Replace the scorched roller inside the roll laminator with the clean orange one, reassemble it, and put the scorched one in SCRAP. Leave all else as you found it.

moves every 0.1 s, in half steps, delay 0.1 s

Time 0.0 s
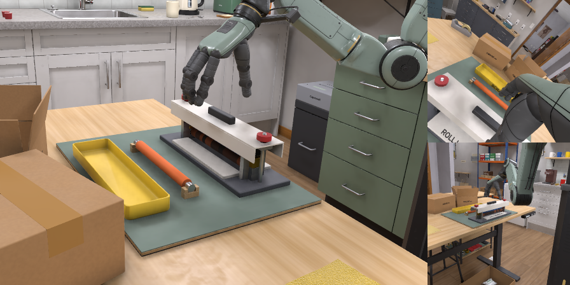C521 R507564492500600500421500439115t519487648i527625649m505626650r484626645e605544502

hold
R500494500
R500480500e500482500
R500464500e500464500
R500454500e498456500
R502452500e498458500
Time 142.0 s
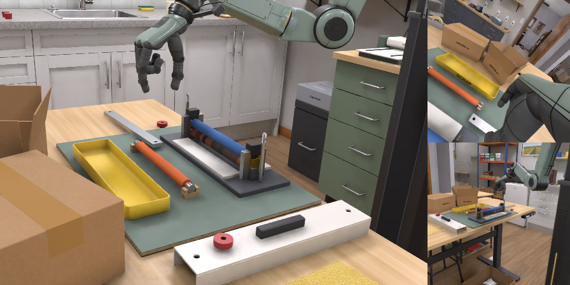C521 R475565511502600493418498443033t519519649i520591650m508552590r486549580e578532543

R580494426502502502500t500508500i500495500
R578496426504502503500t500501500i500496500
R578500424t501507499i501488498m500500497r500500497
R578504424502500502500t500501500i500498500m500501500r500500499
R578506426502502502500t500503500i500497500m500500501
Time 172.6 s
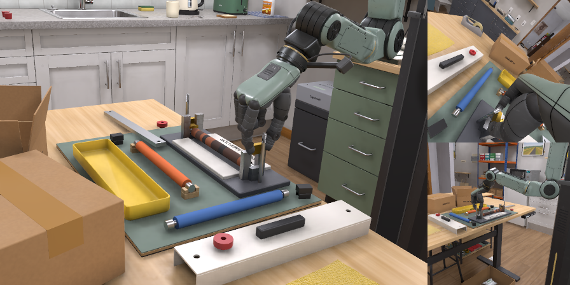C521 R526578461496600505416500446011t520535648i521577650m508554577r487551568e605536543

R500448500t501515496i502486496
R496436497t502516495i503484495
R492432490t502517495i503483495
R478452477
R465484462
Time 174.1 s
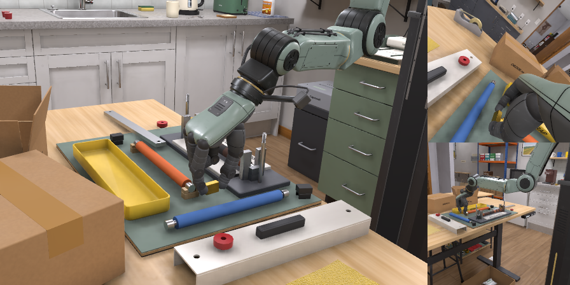C521 R504592437497600506416501445010t520536648i521577650m508554576r487551567e584530519

Rt503516496
Rt503510498i501489497m500501499r500501500
Rt502506499i500493499
R500510500502502502500
R502520500505506503500
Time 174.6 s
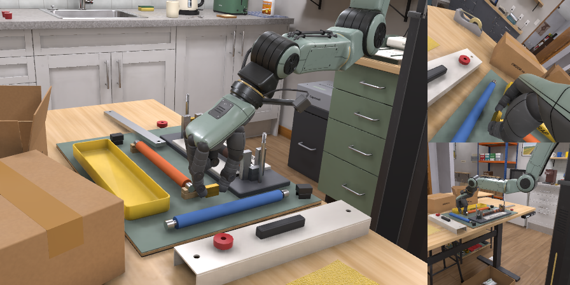C521 R504594437496600506416500446012t521535649i521578650m508555575r487552567e585530519

R502522500504508503500i501493498
R500520500
R500512500500500500500t500503499i500497499
R500504500t500500499i500501500
Rt500499500
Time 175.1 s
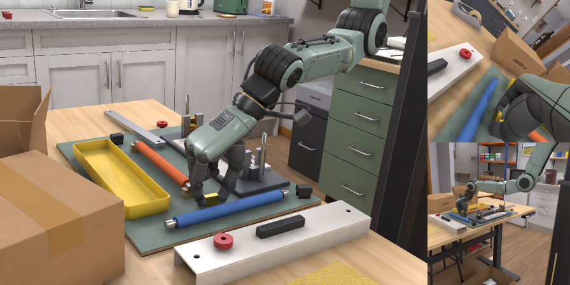C521 R504597437495600507414500448013t521534648i520578650m508555575r487552567e585530518

Ri500501500
Rt500499500i500501500
Rt500498500i499502500
Rt500495500i499506500m500499502r500499502
Rm500498507r500498506
Rt499497500m500498509
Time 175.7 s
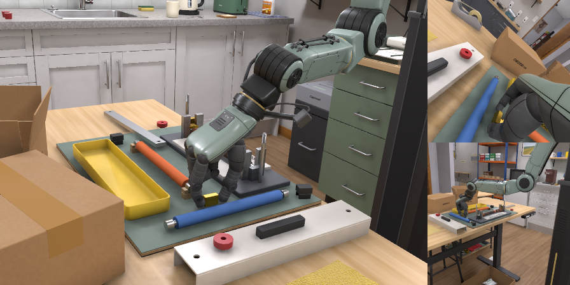C521 R504598437495600507414500448019t521530648i520583650m508554576r487551568e585530518

R500498500i500501500m500499509r500499506
R500482502t499499500m500500506r500499506
R499462506m500499504r500499506
R495446524496500497500m500500503r500499504
R490436549495500495500i500499500
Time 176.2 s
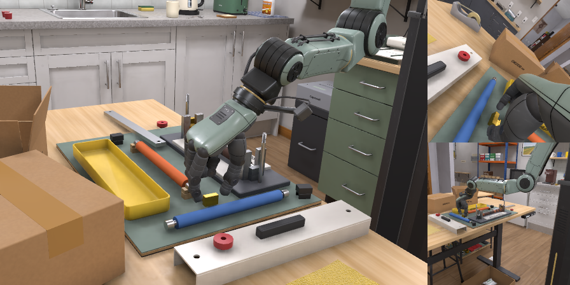C521 R504592438495600507414500448021t520528648i520585650m508551588r487549578e586531521

R486438573493500495500
R483446586489500494500
R479456594487498491500
R478464598488498489500
R478470600486500489500
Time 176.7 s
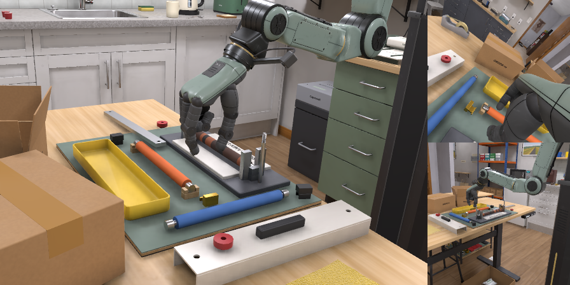C521 R499577460501600497415500447022t520528648i520585650m508552589r487549579e590534533

R478474602484500489500
R478480602484500489500
R477482604486500489500
R477488604486498489500
R478494602486498489500
